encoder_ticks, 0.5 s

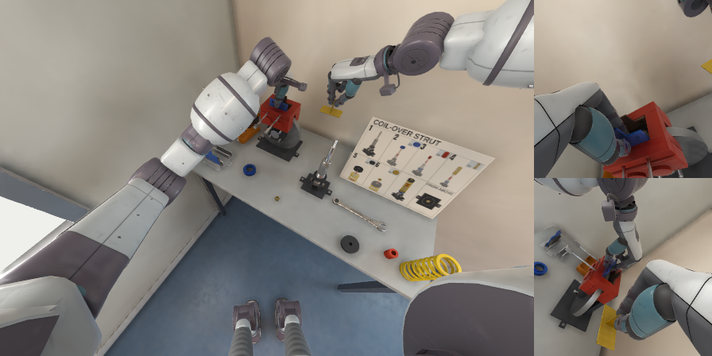R joints -36 116 43 117 78 -27 8, 688 -273 349, 27 -6 -96, 67 73 14, 0, tips 22 48 153, 25 66 156, 9 55 83. L joints 69 11 -48 97 19 -85 27, 788 -96 284, 18 8 -98, -91 39 -14, 0, tips 19 -46 153, 25 -68 155, 9 -56 79. Torso joints 518. Base. Camera 158 -5 716, 54 -4 -84, -7 -100 0
1644,3369,2534,3378,2931,1740,2142,0,22,48,153,25,66,156,9,55,83,2833,2179,1496,3148,2270,1081,2360,0,19,-46,153,25,-68,155,9,-56,79,518,0,0,2048

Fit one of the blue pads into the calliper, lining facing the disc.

1644,3369,2535,3378,2930,1740,2143,0,23,53,152,26,61,154,9,54,83,2860,2177,1514,3157,2302,1053,2363,0,21,-44,153,24,-71,154,9,-54,93,518,0,0,2048
